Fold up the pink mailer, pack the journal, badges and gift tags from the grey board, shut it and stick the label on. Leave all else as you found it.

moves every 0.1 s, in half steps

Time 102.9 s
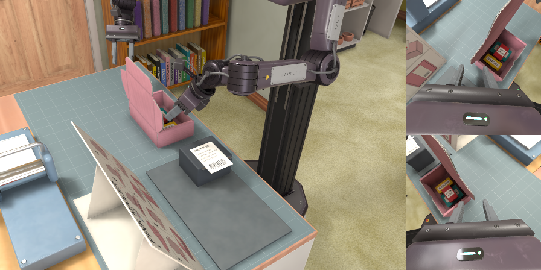C539 R438666549501578437400503503044e492620642 L485665479442578525537498593044e590631493

hold
R507512489499500502500 L492514507e500498494
R512528478499500502496 L478530511501500502496e498496488
R509540468 L472540510e490498495
R504542463 L470542513
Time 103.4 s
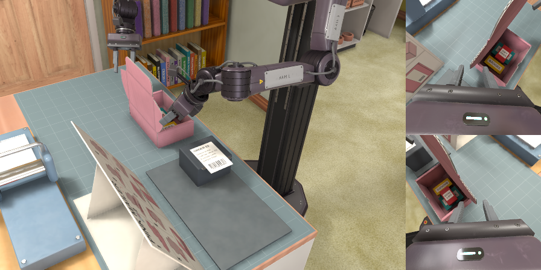C539 R439671544500578437400502503044e493622639 L481671481442577525537498593044e589630492

R508536471 L479538519
R516528485 L492526521498500501496
R529516498498500501496 L508514527
R535502504 L517504530500500500496
R525498505501500502496 L515498521
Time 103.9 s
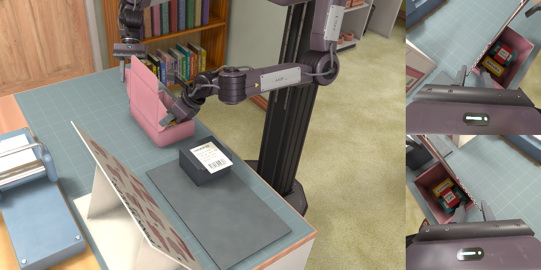C539 R445678540500577436400502503032e497624638 L479678488442577525537498593032e590632495

L507498508500500500496
R501500498500500500496 L500500500
L498500499500500500496
R502498499500500500496 L500498500
R503498503 L504498501500500500496
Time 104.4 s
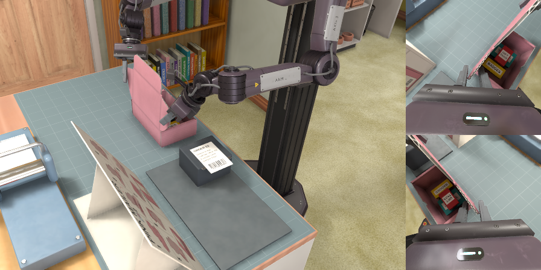C539 R445678539500577437400502503024e497625638 L479678488442578525537498593020e590632496

R503498503500500500496
L502498501500500500496
R502498501500500500496
L500498500501500502496
R502498499500500500496 L502498501
